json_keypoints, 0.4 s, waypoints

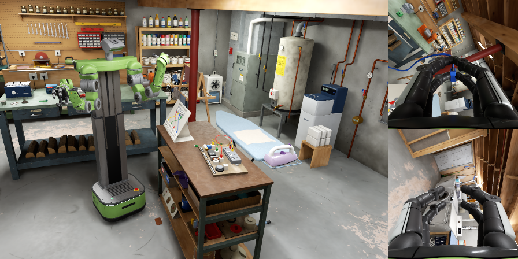R 581 -538 566, 90 -41 -11, 0 -24 97, 30, tips 18 -23 147, 18 23 147, -18 23 147, -18 -23 147. L 257 376 699, -85 52 -7, 20 44 87, 0, tips 19 3 146, 18 -6 146, -18 -10 146, -18 11 146. Base. Camera 2337 -894 1091, -72 57 -39, 61 80 4
{"right": {"points": [472.6, -488.2, 579.1, 580.9, -531.9, 541.9, 581.1, -544.1, 590.4], "thumb": [18.3, -23.2, 146.7], "index": [18.4, 22.8, 146.7], "middle": [-18.4, 23.0, 146.8], "ring": [-18.4, -22.7, 146.8]}, "left": {"points": [358.9, 313.4, 707.4, 259.0, 380.6, 708.2, 254.9, 371.7, 690.7], "thumb": [18.6, 3.3, 146.1], "index": [18.4, -5.6, 146.1], "middle": [-18.4, -10.5, 145.8], "ring": [-18.4, 10.6, 145.5]}, "base": [0.0, 0.0, 0.000]}

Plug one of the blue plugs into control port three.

{"right": {"points": [471.2, -488.7, 579.6, 579.5, -532.4, 542.5, 579.7, -544.6, 591.0]}, "left": {"points": [357.3, 312.7, 708.0, 257.4, 380.0, 708.7, 253.4, 371.1, 691.3], "thumb": [18.8, -26.8, 125.1], "index": [18.4, 36.2, 113.7], "middle": [-18.4, 30.8, 115.7], "ring": [-18.4, -30.3, 116.2]}, "base": [59.7, -28.3, 0.008]}
